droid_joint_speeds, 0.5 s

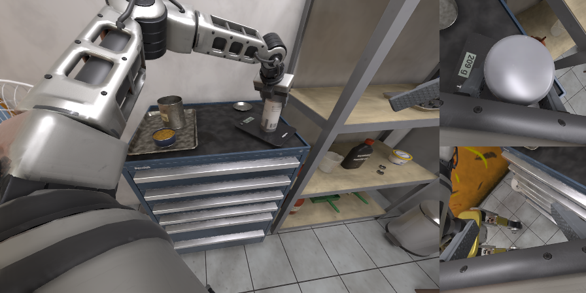R joints 94 34 -56 94 -50 89 -23, 370 -28 282, -27 70 -66, 96 21 -18, 110. L joints -56 147 49 79 -84 49 46, 644 240 137, 59 2 -80, 3 -100 0, 65. Torso joints 429. Camera 106 55 353, 59 50 -63, 64 -77 0

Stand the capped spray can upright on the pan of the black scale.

[0.00, 0.00, 0.00, 0.00, 0.00, 0.00, 0.00, 0.00, -0.01, 0.00, 0.00, 0.00, 0.00, 0.00, 0.00, 0.06, 0.000]
